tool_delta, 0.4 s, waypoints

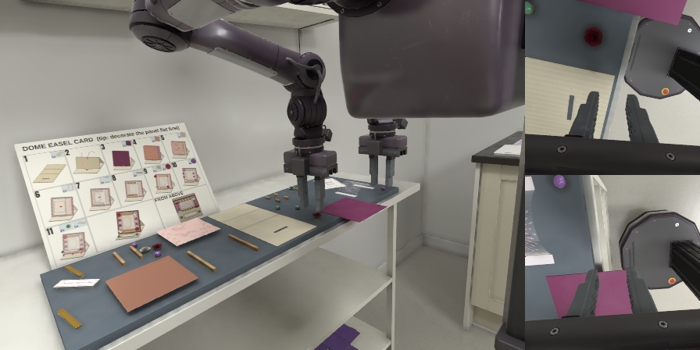R 298 243 811, -1 100 -1, 66 0 -76, 30. L 92 243 677, 1 100 1, 75 0 -66, 30. Base. Camera 1221, -2 24 97, 100 8 0

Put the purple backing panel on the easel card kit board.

R500501500500500500500 L567543501500501515500 B500500500
